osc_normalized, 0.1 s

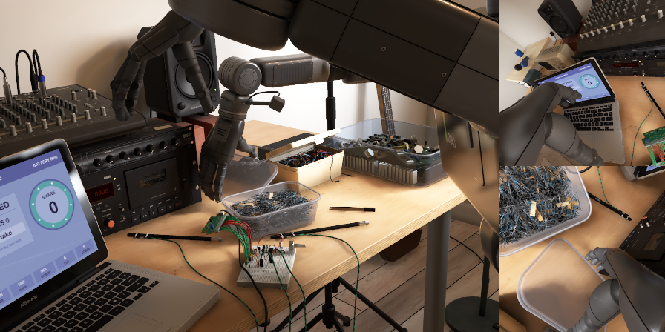R 454 -391 51, -10 -46 -88, 56 71 -43, 96, tips 14 -23 117, 21 116 118, 4 115 120, -13 112 119, -28 108 100. L 502 -52 286, 0 0 -100, -100 0 0, 96, tips 15 12 123, 21 -106 124, 4 -106 125, -13 -107 122, -28 -104 102. Camera 324 667 442, 9 -94 -33, -100 -7 -7

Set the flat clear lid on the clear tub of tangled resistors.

[-0.001, -0.007, 0.037, 0.033, -0.027, -0.001, -1.00, 0.000, 0.000, 0.000, 0.000, 0.000, 0.000, 0.000, 0.000, 0.000, 0.000, 0.000, 0.000, 0.000, 0.000, 0.000, 0.000, 0.000, 0.000, 0.000, 0.000, 0.000, -1.00, 0.000, 0.000, 0.000, 0.000, 0.000, 0.000, 0.000, 0.000, 0.000, 0.000, 0.000, 0.000, 0.000, 0.000, 0.000]
